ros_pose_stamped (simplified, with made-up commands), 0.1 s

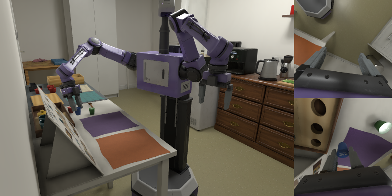R 552 -216 92, -8 28 -96, -97 -24 1, 35. L 349 477 234, 0 0 -100, 0 100 0, 94. Base. Camera 1108 788 503, -72 -63 -31, -66 75 1
right_pose: {position: {x: 0.5517, y: -0.2163, z: 0.0921}, orientation: {x: -0.779, y: 0.609, z: 0.120, w: 0.087}}
right_gripper: {position: 0.0346}
left_pose: {position: {x: 0.3487, y: 0.4770, z: 0.2338}, orientation: {x: 0.000, y: 1.000, z: 0.001, w: 0.000}}
left_gripper: {position: 0.0940}
base: {forward: 0.0000, left: 0.0000, turn_left: 0.000}

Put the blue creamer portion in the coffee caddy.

right_pose: {position: {x: 0.6220, y: -0.2081, z: 0.0915}, orientation: {x: -0.707, y: 0.691, z: 0.108, w: 0.104}}
right_gripper: {position: 0.0325}
left_pose: {position: {x: 0.3487, y: 0.4772, z: 0.2336}, orientation: {x: 0.000, y: 1.000, z: 0.000, w: 0.000}}
